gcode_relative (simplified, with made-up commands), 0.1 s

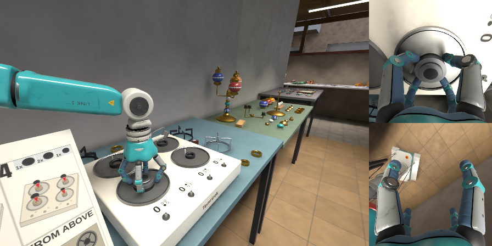R 304 -369 347, 1 1 -100, -49 -87 -1, 126, tips 0 -73 123, 72 0 123, 0 72 123, -72 0 123. L 509 192 81, 0 0 -100, 26 -96 0, 59, tips 0 37 122, 35 0 123, 0 -36 123, -36 0 123. Base. Head 10 19. Camera 168 16 372, 93 17 -32, 18 -98 0

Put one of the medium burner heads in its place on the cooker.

T2 G91 G1 X-0.2 Y0.9 Z12.9 A0.0 B0.0 C0.0 S67.2
